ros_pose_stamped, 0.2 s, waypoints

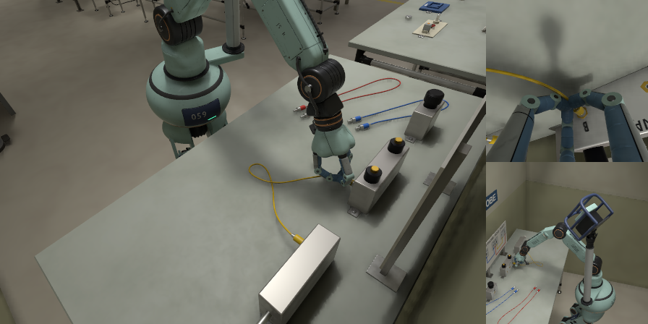R 609 173 889, 37 9 -93, 57 77 30, 0, tips 0 0 131, 9 4 131, -8 5 131. Camera 941 -205 1430, -66 26 -71, 42 90 -6
pose: {position: {x: 0.6089, y: 0.1728, z: 0.8887}, orientation: {x: 0.325, y: 0.926, z: 0.105, w: 0.162}}
gripper: {position: 0.0000}
thumb: {thumb_x: 0.0000, thumb_y: 0.0004, thumb_z: 0.1314}
index: {index_x: 0.0088, index_y: 0.0043, index_z: 0.1306}
middle: {middle_x: -0.0080, middle_y: 0.0051, middle_z: 0.1312}

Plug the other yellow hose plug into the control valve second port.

pose: {position: {x: 0.6185, y: 0.1768, z: 0.8877}, orientation: {x: 0.329, y: 0.924, z: 0.104, w: 0.163}}
gripper: {position: 0.0218}
thumb: {thumb_x: 0.0000, thumb_y: 0.0204, thumb_z: 0.1117}
index: {index_x: -0.0161, index_y: -0.0089, index_z: 0.1041}
middle: {middle_x: 0.0166, middle_y: -0.0096, middle_z: 0.1042}
